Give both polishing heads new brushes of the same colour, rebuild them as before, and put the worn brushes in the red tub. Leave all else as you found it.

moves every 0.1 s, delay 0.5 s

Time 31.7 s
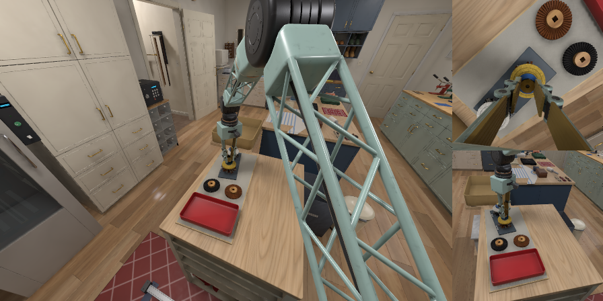C536 R504648432500600501409501459029e526496337

R500500500500465500500
R500500500499458500500
R500500500499459500500
R500500500500458500500
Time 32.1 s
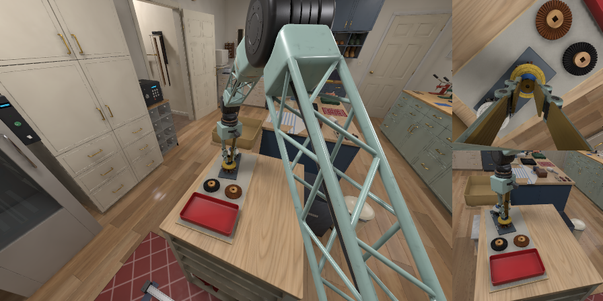C536 R504648432500600500409500459028e526496337

R500500500500458500500
R500500500500458500500
R500500500500458500500
R500500500500458500500
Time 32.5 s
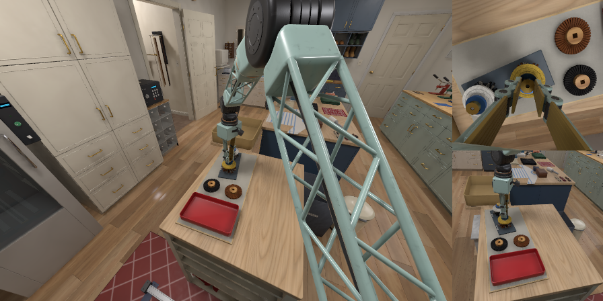C536 R504648432500600500444500417028e526497337

R500500500500458500500
R500500500500458500500
R500500500500458500500
R500500500500459500500
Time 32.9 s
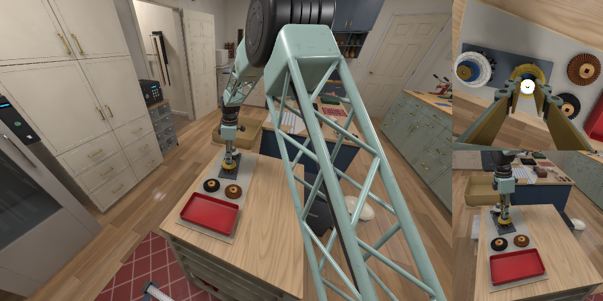C536 R504648432500600500504500400028e526497337

R500500500500459500500
R500500500500458500500
R500500500500458500500
R500500500500458499500
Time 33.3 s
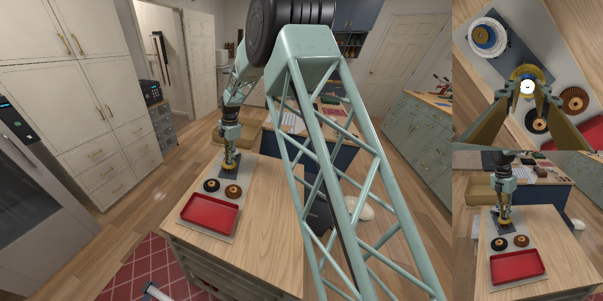C536 R504648432500600500555500417028e526496337

R500500500500458500500
R500500500500458500500
R500500500500459499500
R500500500500459499500
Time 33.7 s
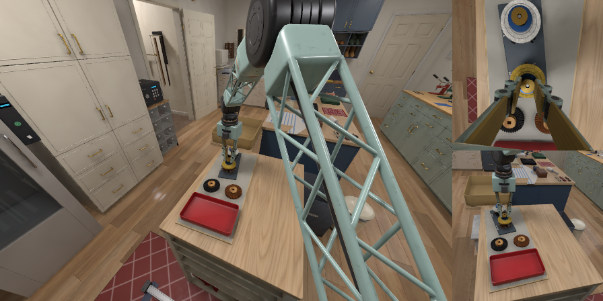C536 R504648432500600500596500472028e526496337

R500500500500458500500
R500500500500458500500
R500500500500458500500
R500500500500458500500
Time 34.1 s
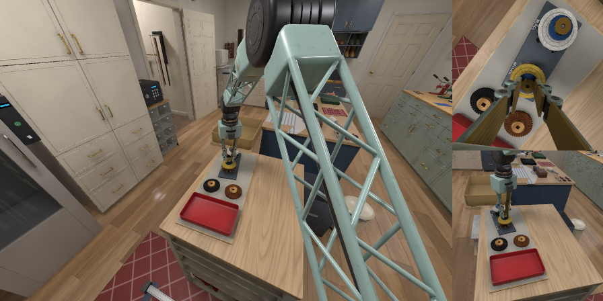C536 R504648432500600500594500533028e526497337

R500500500500458500500
R500500500500458500500
R500500500500458500500
R500500500500458500500
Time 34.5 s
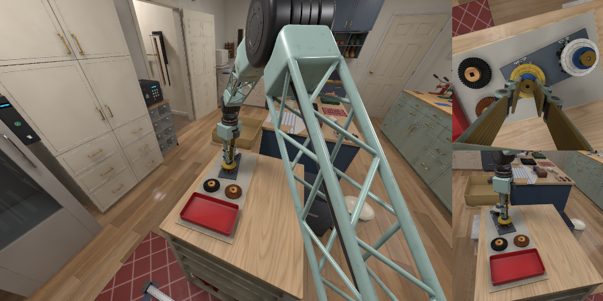C536 R504648432500600500557500582028e526497337

R500500500500459500500
R500500500500459500500
R500500500500458500500
R500500500500458500500
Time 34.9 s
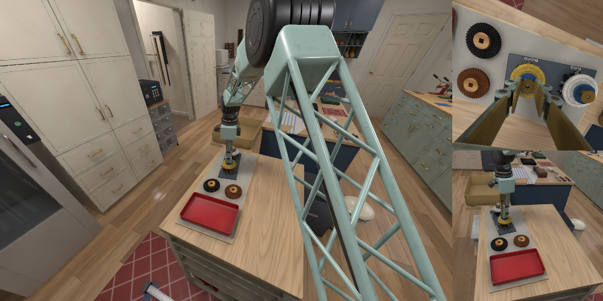C536 R504648432500600500498500600028e526497337

R500500500500458500500
R500500500500458500500
R500500500500458500500
R500500500500459500500
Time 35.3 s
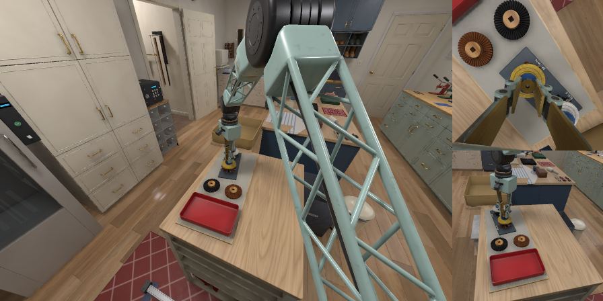C536 R504648432500600500440500580028e526497337

R500500500500464500510
R500500500500479500500
R500500500500493500500
hold
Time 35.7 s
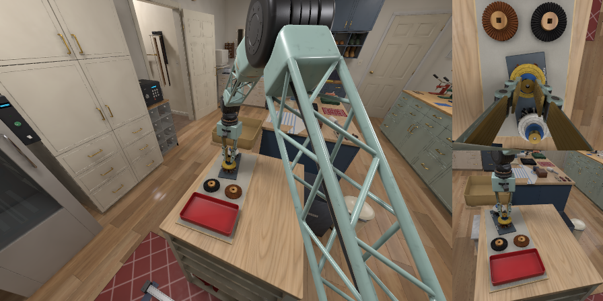C536 R504648432500600500405500530028e526496337

hold
hold
R500500500500517500500
R500500500500534500500
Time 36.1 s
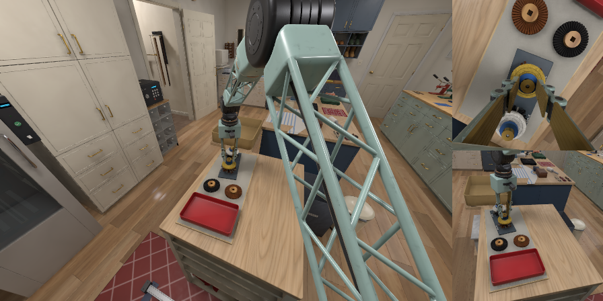C536 R504648432500600500400500496039e526497337

R500500500500541500500
R500500500500541500500
R500500500500541500500
R500500500500541500500
R500500500500541500500
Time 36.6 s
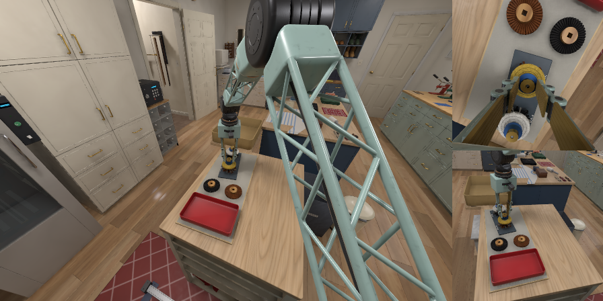C536 R504648432500600500401500513039e526497337

R500500500500541500500
R500500500500541500500
R500500500500541500500
R500500500500541500500
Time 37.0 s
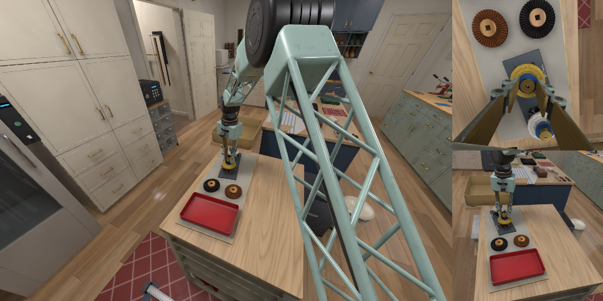C536 R504648432500600500431500573039e526497337

R500500500500541500500
R500500500500541500500
R500500500500541500500
R500500500500541500500
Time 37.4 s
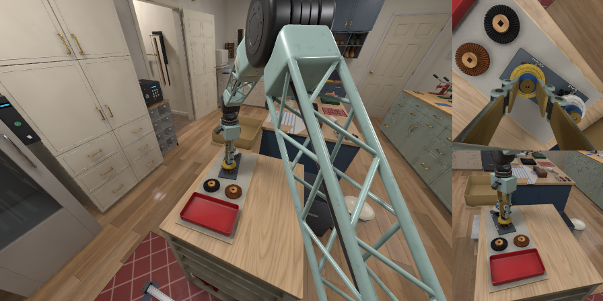C536 R504648432500600500486500599039e526497337

R500500500500538500500
R500500500500524500500
hold
hold
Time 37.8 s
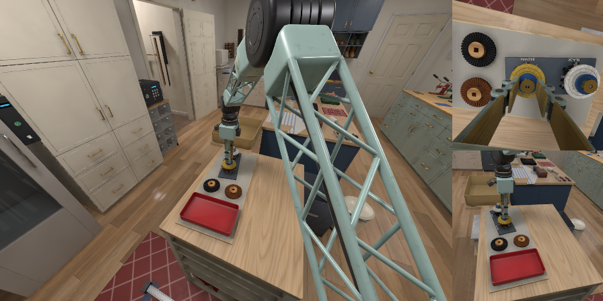C536 R504648432500600500546500589039e526497337

R500500500500499500481
hold
hold
hold
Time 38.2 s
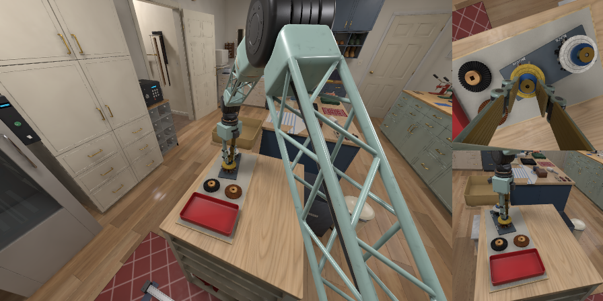C536 R504648432500600500575500566039e526496337

hold
hold
hold
hold
R500499500500483500500
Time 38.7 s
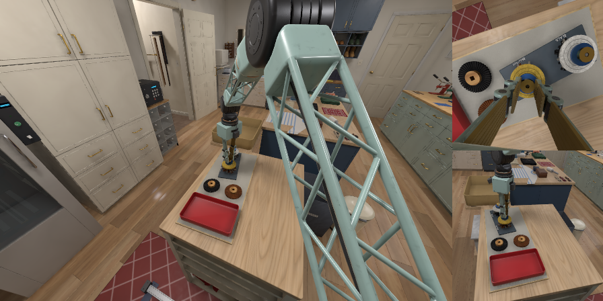C536 R504648432500600500574500567029e526496337

R500499500500466500500
R500499500500459500500
R500499500500460500500
R500499500500459500500
R500499500500459500500
R500499500500459500500
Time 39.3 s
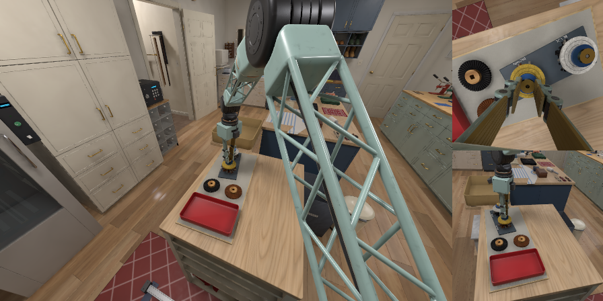C536 R504648432500600500562500579028e526496337

R500498500500459500500
R500498500500459500500
R500498500500459500500
R500498500500459500500
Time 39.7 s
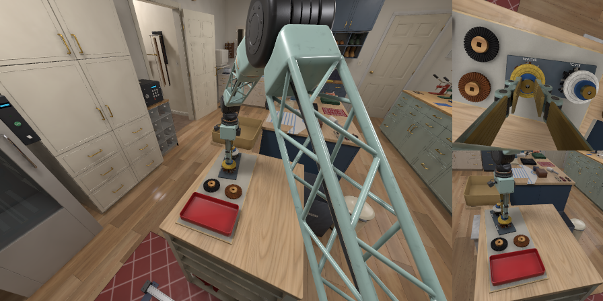C536 R504648432500600500506500600028e526496337

R500498500500460500500
R500498500500460500500
R500498500500459500500
R500499500500459500500
